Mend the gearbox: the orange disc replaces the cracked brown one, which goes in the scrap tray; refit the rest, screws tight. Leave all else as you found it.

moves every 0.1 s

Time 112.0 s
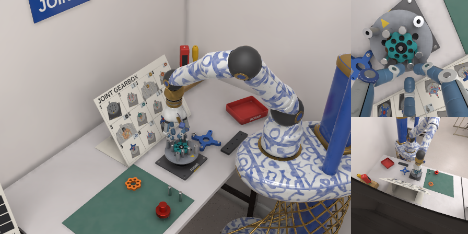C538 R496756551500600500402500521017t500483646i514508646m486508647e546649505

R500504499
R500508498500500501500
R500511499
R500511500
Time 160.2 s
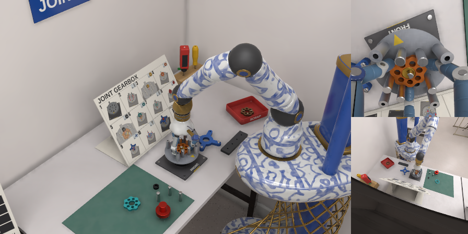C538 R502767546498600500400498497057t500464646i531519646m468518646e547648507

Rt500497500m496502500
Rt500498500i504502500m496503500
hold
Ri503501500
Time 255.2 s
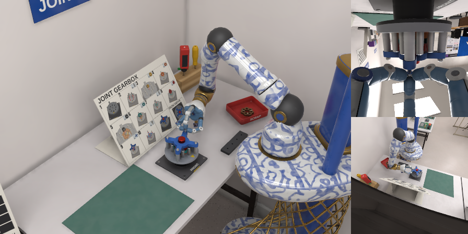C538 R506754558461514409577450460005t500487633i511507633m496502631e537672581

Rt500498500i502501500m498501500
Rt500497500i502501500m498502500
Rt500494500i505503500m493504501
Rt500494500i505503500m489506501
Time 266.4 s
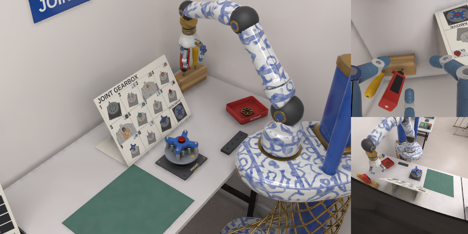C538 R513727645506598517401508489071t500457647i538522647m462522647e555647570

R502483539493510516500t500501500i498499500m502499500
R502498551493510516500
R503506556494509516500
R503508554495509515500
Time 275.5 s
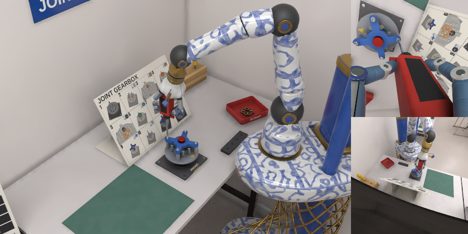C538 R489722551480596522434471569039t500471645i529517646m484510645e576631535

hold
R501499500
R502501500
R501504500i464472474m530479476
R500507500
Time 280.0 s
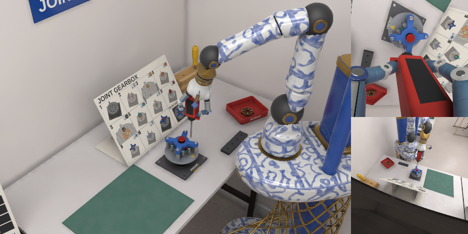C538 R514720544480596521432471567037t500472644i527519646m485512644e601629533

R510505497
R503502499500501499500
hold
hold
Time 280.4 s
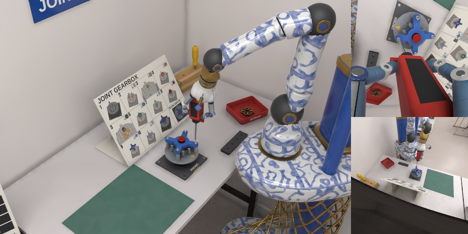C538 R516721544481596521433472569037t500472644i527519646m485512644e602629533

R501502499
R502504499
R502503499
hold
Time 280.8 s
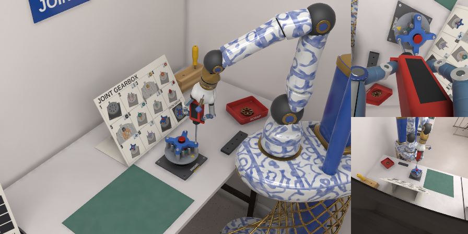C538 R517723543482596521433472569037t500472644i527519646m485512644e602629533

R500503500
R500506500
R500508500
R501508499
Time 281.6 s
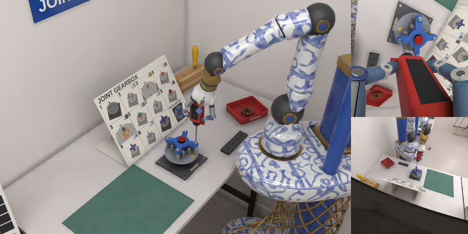C538 R517724543481596521433471568037t500473644i527519645m485512644e601629533

R500510500
hold
hold
R499510501
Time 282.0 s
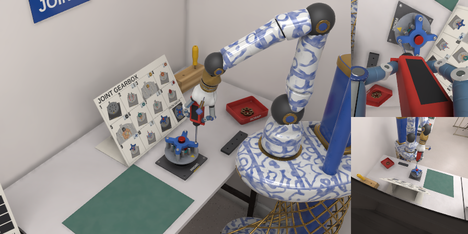C538 R517724543481596522433471568037t500473644i527519645m485512644e601629533

hold
hold
R499510501
hold
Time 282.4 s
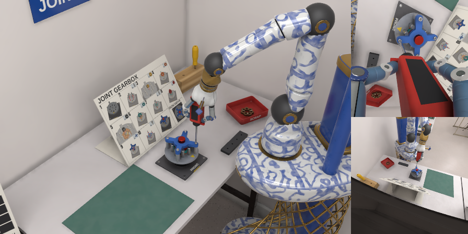C538 R517725543481596521433471568037t500473644i527519645m485512644e601629533

hold
R500510500
hold
hold
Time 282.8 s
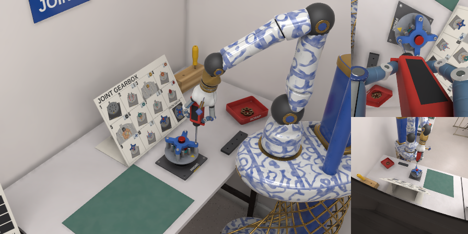C538 R517725543481596521433471568037t500473644i527519645m485512644e601629533

hold
hold
R499509501
hold
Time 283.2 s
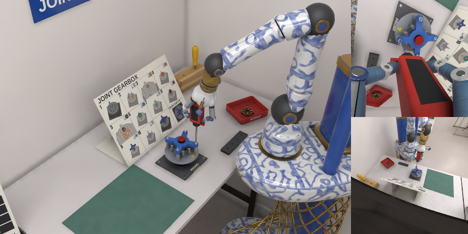C538 R517725543481596522433471568037t500473644i527519645m485512644e601629533

hold
hold
hold
hold
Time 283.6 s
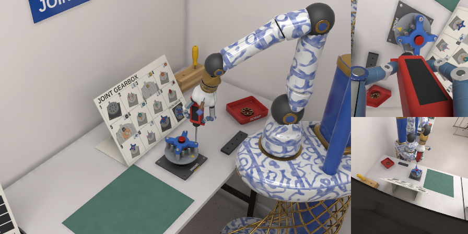C538 R517725543481596521432471567037t500473644i528518645m486514644e601629533

R499508500500497499500
R499508501500492499500
R499508501500490500500
R499507501500490500500
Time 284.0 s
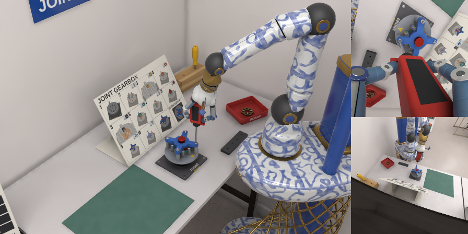C538 R517725543479596519425471560037t500473644i526520645m485512644e602629533

R499501501500493500500
R498494500500498500500
R493488496500504500500
R485485491500508500500
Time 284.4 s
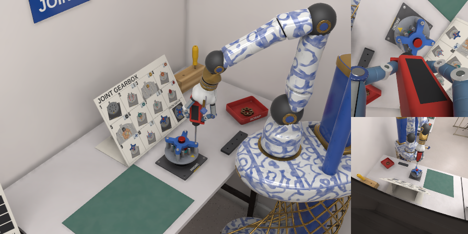C538 R516723543479596519423472557037t500473644i526519646m485512644e603630533

R472491484500511500500
R463497479500512500500
R466501480500510500500
R475502485500508500500
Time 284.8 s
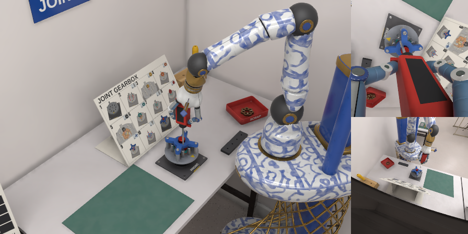C538 R504721536482596522431472567037t500473644i526519646m485512644e588629533

R487501492
hold
hold
R501500500
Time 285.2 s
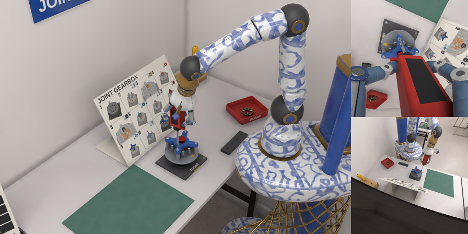C538 R499722534483596523435472571037t500473644i526519646m485512644e583630532

hold
R501501500499500501500
R501503501
R501506501
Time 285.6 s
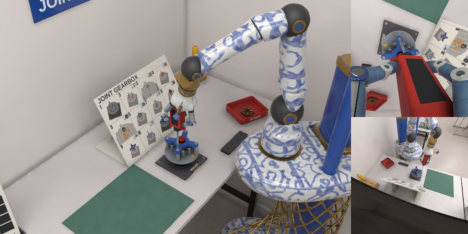C538 R500723534482596522435472571037t500473644i526519646m485512644e583630532

R500508500
R501508500
R501509500
R500510500
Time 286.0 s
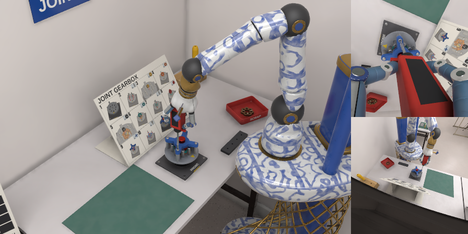C538 R500724534482596522435472571037t500473644i526519645m485512644e583629533

hold
hold
R499510501
hold
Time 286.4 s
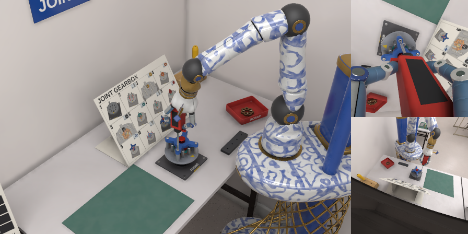C538 R500724533482596522435471571037t500473644i526520645m485513644e583630532

R499510501
hold
R499511501
hold
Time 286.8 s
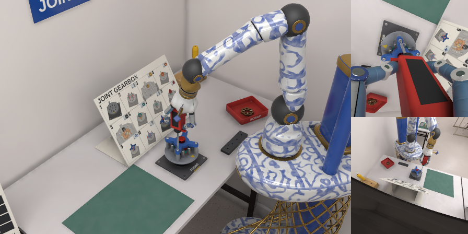C538 R500724534482596522435472571037t500473644i526520645m485513644e583630532

hold
hold
R499510500
hold
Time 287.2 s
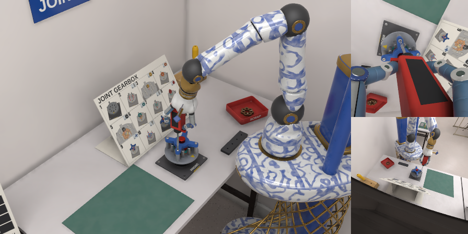C538 R500725534482596522435472571037t500473644i526520645m485513644e583630533

hold
hold
hold
hold
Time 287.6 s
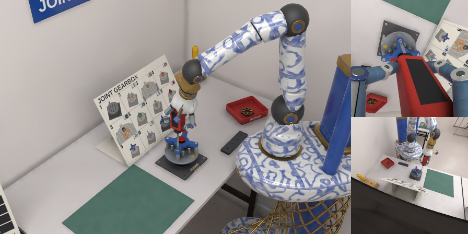C538 R500725533482596522435472571037t500473644i526520645m485513644e582630532

hold
hold
hold
hold
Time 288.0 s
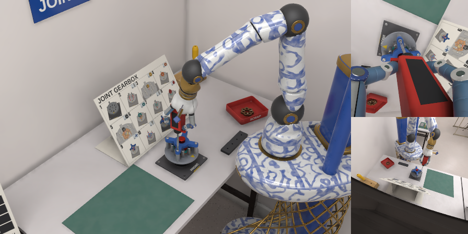C538 R500725533482596522435472571037t500473644i527519645m486513644e582630532

hold
hold
hold
R499509501500498499500
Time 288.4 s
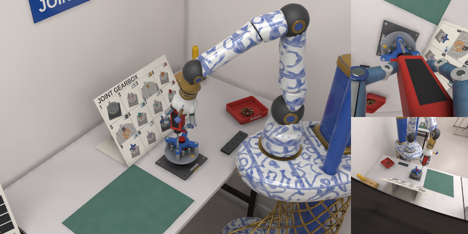C538 R500725534481596522434471569037t500473644i527519645m486514644e583630532

R499509501500493499500
R499508501499490499500
R499507502499490499500
R499501501500493500500
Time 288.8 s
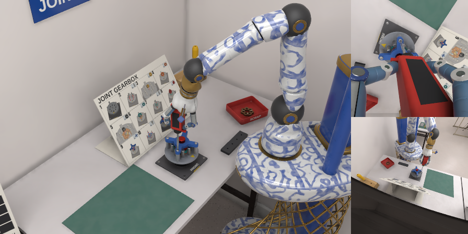C538 R500725534479596519425472560037t500473644i526520645m485513644e584629533

R500494501
R501487505500501500500
R503481512500504500500
R508486528500507499500
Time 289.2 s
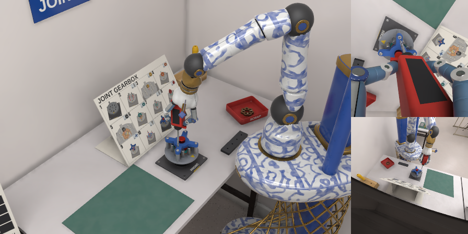C538 R500721536480596519425472560037t500473644i526519645m485512644e587629533

R511494542500508499500
R514499549500508499500
R514500547501508500500
R511503536501506500500
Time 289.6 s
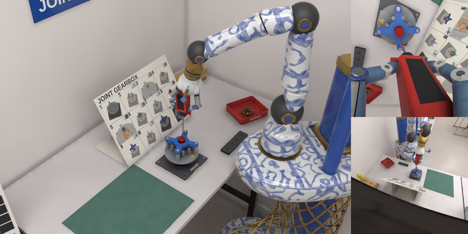C538 R505720555483596521432473569037t500473644i526519645m485512644e591629534

R506506522501504500500
R502505510
hold
R501499500500501500500
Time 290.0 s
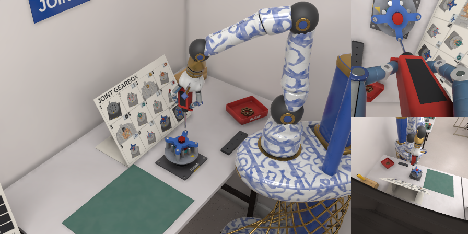C538 R507722561484596522435473571037t500473644i526519645m485512644e590629535

hold
hold
R500501500
R501503500
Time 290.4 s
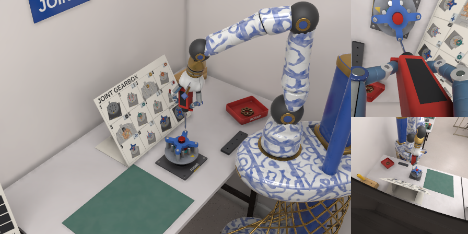C538 R507722561484596522435473571037t500473644i526519645m485512644e590629535

R501506500
R501507500
R500508500
R501508500
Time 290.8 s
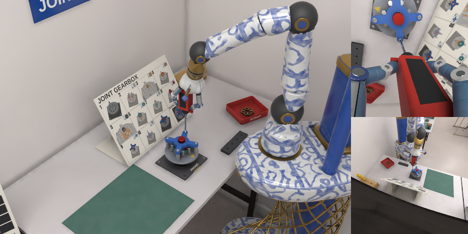C538 R507724561483596522436472571037t500473644i526519645m485512644e590629535

R500509500
hold
hold
R500509500
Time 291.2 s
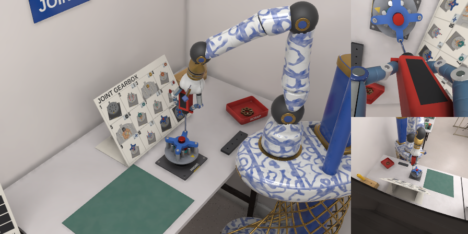C538 R507724561483596522436472571037t500473644i526520645m485513644e590629535

hold
R500509500
hold
R499510501
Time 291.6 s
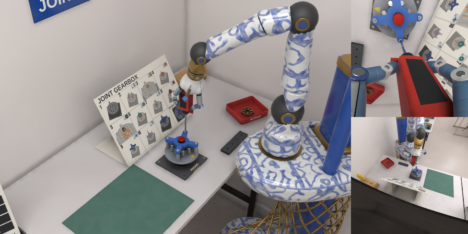C538 R507724560483596522436472571037t500473644i526520645m485513644e590629535

hold
hold
R500510500
hold
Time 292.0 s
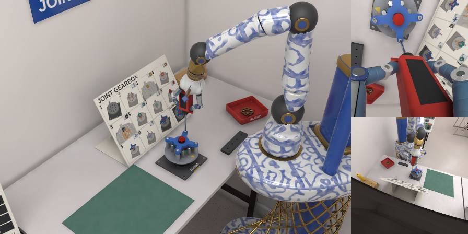C538 R507725560483596522436472571037t500473644i526520645m485513644e589629535

hold
R500510501
hold
hold
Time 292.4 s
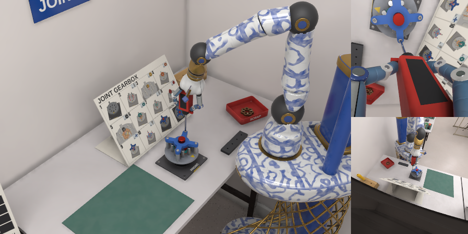C538 R507725561483596522436472571037t500473644i526520645m485513644e589629535

hold
hold
hold
hold
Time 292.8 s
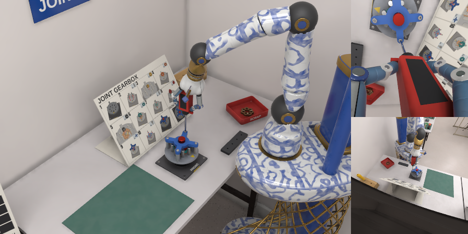C538 R507725561483596522435472571037t500473644i526520645m486513644e589629535

hold
hold
hold
hold
